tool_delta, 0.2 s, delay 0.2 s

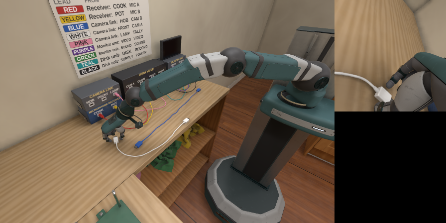R -231 521 471, -5 99 15, -95 0 -31, 19, tips 16 23 125, 15 70 125, 7 43 74. Base. Camera 540, 0 62 79, 100 0 0

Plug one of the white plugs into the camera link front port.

R501500502500500500490t500508500i500494500m500500500 B500500500
